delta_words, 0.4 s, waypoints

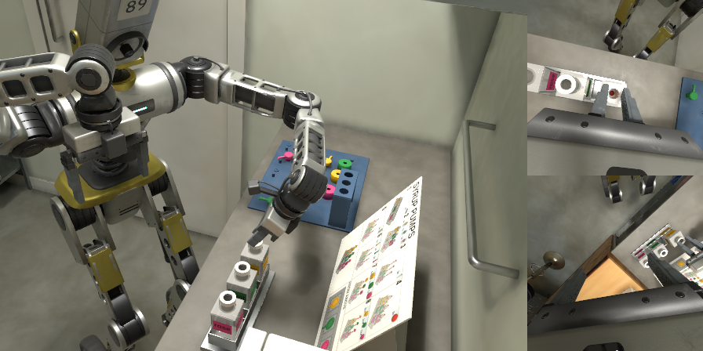R -237 516 650, 0 100 0, 75 0 67, 110. L 20 758 775, -47 87 16, 32 0 95, 23. Base. Camera 920, 3 60 80, 100 -5 0

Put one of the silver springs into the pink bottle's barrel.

R right 0 L right 13 up 30 away 35 tipaway 0 open 5 B500500500
